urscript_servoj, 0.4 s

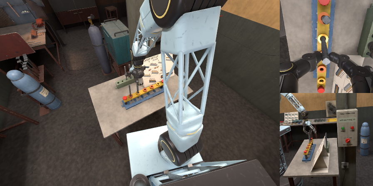R joints -17 19 -8 124 6 34 -12, 584 93 270, 6 2 -100, 95 29 6, 12, tips 0 -21 175, 30 95 177, 0 14 178, -30 99 175. Torso joints 608. Camera 11 189 929, 57 -12 -82, -20 -98 0
servoj([-0.2887, 0.3295, -0.1367, 2.1638, 0.0993, 0.5918, -0.2160])
rq_move(235)
set_thumb([0.000, -0.021, 0.175])
set_index([0.030, 0.095, 0.177])
set_middle([0.000, 0.014, 0.178])
set_ring([-0.030, 0.099, 0.175])
set_torso([0.608])

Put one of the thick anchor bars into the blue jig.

servoj([-0.2893, 0.3250, -0.1372, 2.1623, 0.0982, 0.5978, -0.2148])
rq_move(230)
set_thumb([0.000, -0.023, 0.174])
set_middle([0.000, 0.016, 0.177])
